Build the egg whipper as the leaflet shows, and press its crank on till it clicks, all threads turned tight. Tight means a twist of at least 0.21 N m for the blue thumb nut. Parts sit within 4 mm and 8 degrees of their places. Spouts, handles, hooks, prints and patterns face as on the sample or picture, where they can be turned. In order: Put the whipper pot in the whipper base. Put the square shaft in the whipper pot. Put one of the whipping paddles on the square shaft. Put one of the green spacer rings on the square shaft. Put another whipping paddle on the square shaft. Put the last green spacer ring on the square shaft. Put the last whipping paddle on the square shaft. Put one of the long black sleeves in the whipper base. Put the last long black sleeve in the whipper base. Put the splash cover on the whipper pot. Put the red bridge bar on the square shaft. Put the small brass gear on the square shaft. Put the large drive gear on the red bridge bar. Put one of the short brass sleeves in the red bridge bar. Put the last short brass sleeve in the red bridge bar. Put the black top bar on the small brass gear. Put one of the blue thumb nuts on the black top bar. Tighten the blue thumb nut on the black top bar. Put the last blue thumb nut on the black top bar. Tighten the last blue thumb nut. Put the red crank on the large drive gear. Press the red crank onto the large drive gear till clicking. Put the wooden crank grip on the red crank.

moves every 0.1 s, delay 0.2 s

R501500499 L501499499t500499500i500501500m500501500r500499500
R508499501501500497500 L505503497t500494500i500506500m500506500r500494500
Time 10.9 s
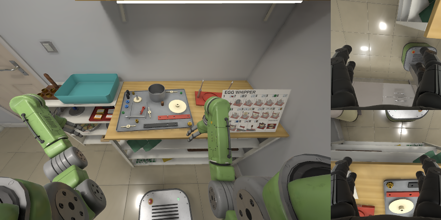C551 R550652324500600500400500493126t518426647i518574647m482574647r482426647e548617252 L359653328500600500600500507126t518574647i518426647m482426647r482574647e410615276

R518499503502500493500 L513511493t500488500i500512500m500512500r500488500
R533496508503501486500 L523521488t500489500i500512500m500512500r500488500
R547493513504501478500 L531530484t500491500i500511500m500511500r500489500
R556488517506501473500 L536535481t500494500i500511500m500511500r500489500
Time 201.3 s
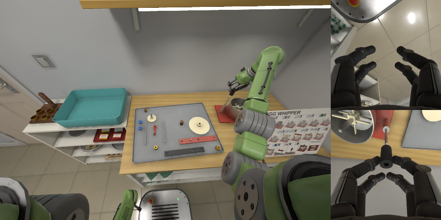C551 R604619390493593537402501478018t518484647i518518646m482508644r482491643e577591304 L433770249477597489455479413040t518528647i518472647m482472647r482528647e449647211

R500499498
hold
hold
hold
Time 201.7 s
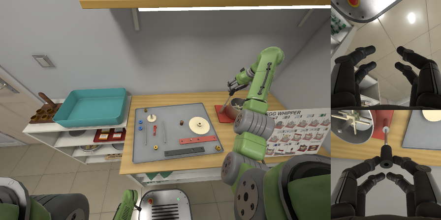C551 R604619390493593537402501478018t518484647i518518646m482508644r482491643e577591304 L433770249477597489455479413040t518528647i518472647m482472647r482528647e449647211

R499501499
R499503499
R499505498
R499505498
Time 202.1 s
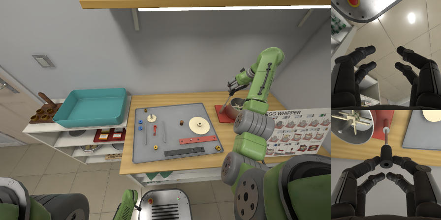C551 R604620390492593537402501478018t518484647i518518646m482508644r482491643e577592304 L433770249477597489455479413040t518528647i518472647m482472647r482528647e449647211

R499500499
R499494499
hold
R499498498
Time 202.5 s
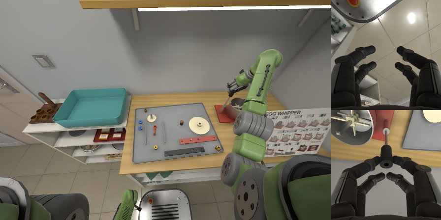C551 R604621390492593537402501478018t518484647i518518646m482508644r482491643e577592304 L433770249477597489455479413040t518528647i518472647m482472647r482528647e449647211

R499503499
R499505499
hold
hold
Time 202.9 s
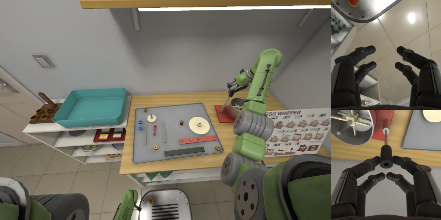C551 R604622390492593537402501478018t518484647i518518646m482508644r482491643e577593304 L433770249477597489455479413040t518528647i518472647m482472647r482528647e449647211

hold
R499507499
R499517499
R499526499
R499529499
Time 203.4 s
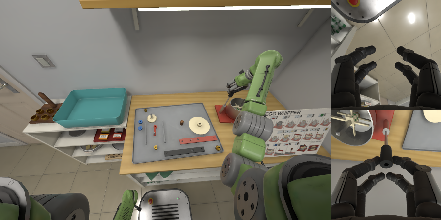C551 R604624390493593537402501478018t518484647i518518646m482508644r482491643e577595303 L433770249477597489455479413040t518528647i518472647m482472647r482528647e449647211

R499531498
R499531498
R499524498
R499514499
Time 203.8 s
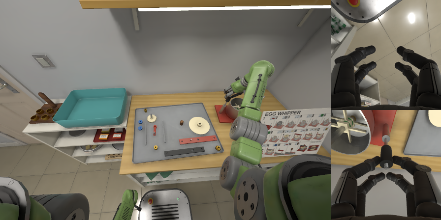C551 R604637390492593537402501478018t518484647i518518646m482508644r482491643e576602301 L433770249477597489455479413040t518528647i518472647m482472647r482528647e449647211

R499494499
R499476499
R499465499
R499465498
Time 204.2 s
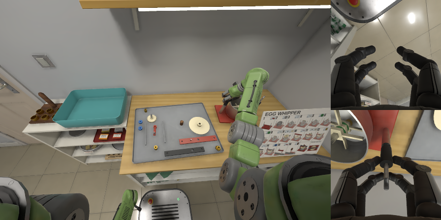C551 R604640390492593537402501478018t518484647i518518646m482508644r482491643e575602301 L433770249477597489455479413040t518528647i518472647m482472647r482528647e449647211

R499465498
R500470499
R500490499i500492498
R499515499499500500500
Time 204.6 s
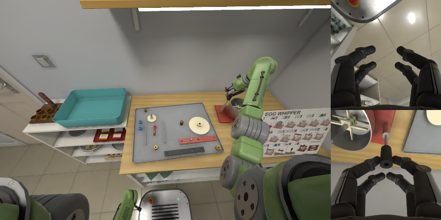C551 R604626390493593537402501478018t518484647i518518646m482508644r482491643e576595303 L433770249477597489455479413040t518528647i518472647m482472647r482528647e449647211

R499530498
R499532499
R499533499
R499530499t500506498i500493498m500501500r500499501
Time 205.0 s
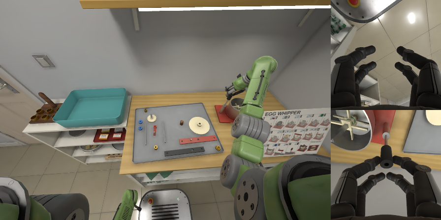C551 R604632390493593536402501478019t518484647i518519647m482508644r482491643e576599302 L433770249477597489455479413040t518528647i518472647m482472647r482528647e449647211

R499523498
R499515498t500504498i500495498
R499507498t500501500i500498500
R499502499t500499500i500501500r500500499
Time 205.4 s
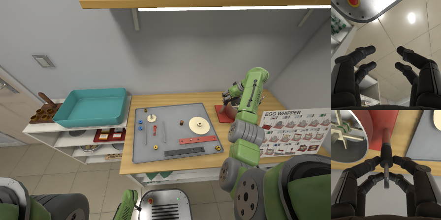C551 R604644390492593536402501478019t518484647i518519647m482508644r482490644e575605301 L433770249477597489455479413040t518528647i518472647m482472647r482528647e449647211

Rt500499500m500501500r500499499
Rt500498500i500502500m500502500r500498499
Rt500498500i500503500m500503500r500497500
Rt500495500i500506500m500508501r500493501
Rt500495500i500504500m500511502r500491502
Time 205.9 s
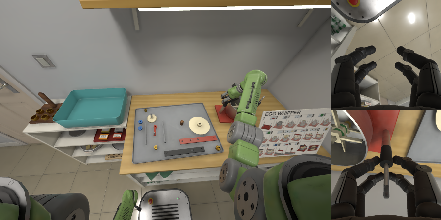C551 R604645390493593536402501478023t518482647i518521647m482510644r482489643e575605301 L433770249477597489455479413040t518528647i518472647m482472647r482528647e449647211

Ri500501500m500510502r500491503
Rm500507501
Rm500504501r500496502
hold
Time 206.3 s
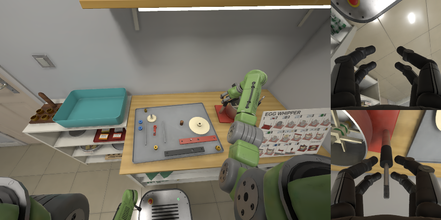C551 R604645390493593536402501478032t518477647i518524647m482520646r482480646e575605301 L433770249477597489455479413040t518528647i518472647m482472647r482528647e449647211

Rr500498500
Rm500501500
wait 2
R499490499t500496500i500503500m500504500r500496500
R499479498500499499500
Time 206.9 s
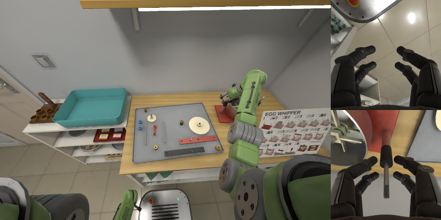C551 R604645390493593536402501478031t518477647i518524647m482523647r482477647e575605301 L433770249477597489455479413040t518528647i518472647m482472647r482528647e449647211

R498465495499497498500r500497500
R495459488497495498500
R489463475496493497500
R483477462495491496500
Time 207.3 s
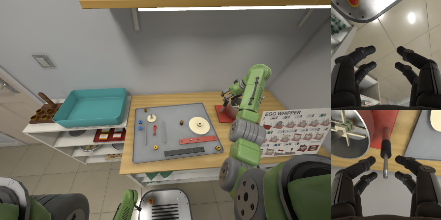C551 R603633388493594534403502475038t518473647i518526647m482527647r482473647e575599301 L433770249477597489455479413040t518528647i518472647m482472647r482528647e449647211

R478492456494488495500
R475502457493486495500
R473510463492485495500
R471514470491484495500
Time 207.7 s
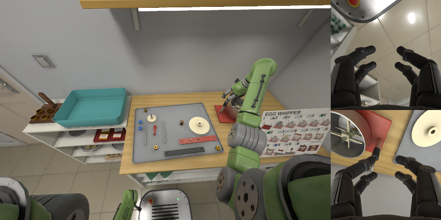C551 R596628372495596527409507460038t518473647i518527647m482527647r482473647e569601292 L433770249477597489455479413040t518528647i518472647m482472647r482528647e449647211

R468516477490484496500
R464518483490484496500
R460521488491484497500
R457524491492485497500
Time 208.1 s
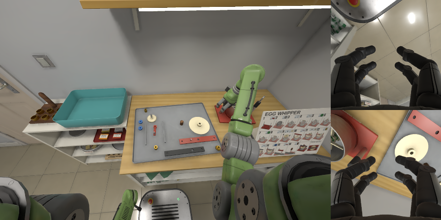C551 R583634362498599514421507440038t518473647i518527647m482527647r482473647e561604287 L433770249477597489455479413040t518528647i518472647m482472647r482528647e449647211

R457528494493487498500e482506496
R460532497494489499500e484507497
R468533499495492499500e488512499
R477533499497494500500 Le500500500
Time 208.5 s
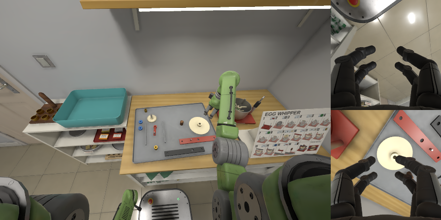C551 R566646360500600504434503425038t518473647i518527647m482527647r482473647e554607285 L434771249477597489455479413040t518528647i518472647m482472647r482528647e450647212

R487525499
R495517499499498500500
R499509499
hold
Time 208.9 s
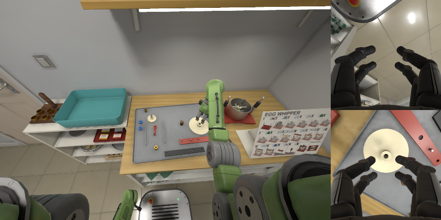C551 R559658359500600500438500421038t518473647i518527647m482527647r482473647e551613285 L433771249477597489455479413040t518528647i518472647m482472647r482528647e450647212

R500499499
hold
R500500499
R500505499
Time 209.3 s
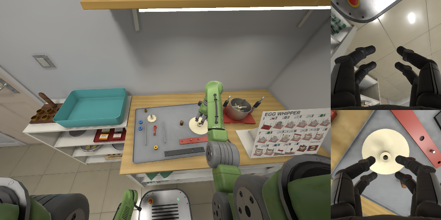C551 R559659359500600500439500421038t518473647i518527647m482527647r482473647e551613285 L434771249477597489455479413040t518528647i518472647m482472647r482528647e450647212

R500511499
R500516499
R500520499501500500500
R500525499
